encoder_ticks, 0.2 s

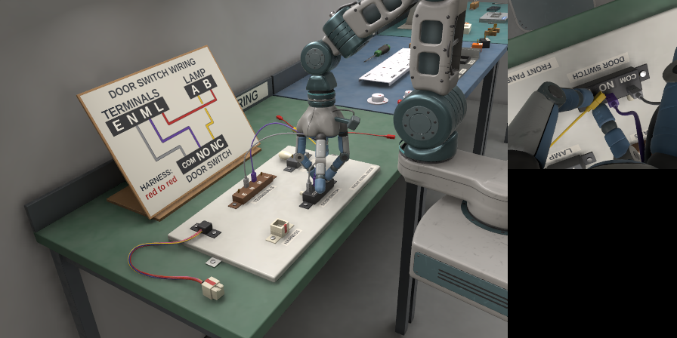R joints -2 -7 -8 141 -12 50 -18, 427 89 55, -10 12 -99, 81 59 -1, 6, tips 0 -12 157, 120 0 141, 0 13 157, -120 0 142. Torso joints 557. Base. Camera -187 862 601, 65 -60 -47, -70 -71 -8
2028,1966,1961,3654,1908,2618,1847,6,0,-12,157,120,0,141,0,13,157,-120,0,142,557,0,0,2048

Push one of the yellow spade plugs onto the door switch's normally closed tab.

2027,1965,1965,3656,1910,2613,1847,5,0,-12,157,120,0,142,0,13,157,-120,0,142,557,0,0,2048
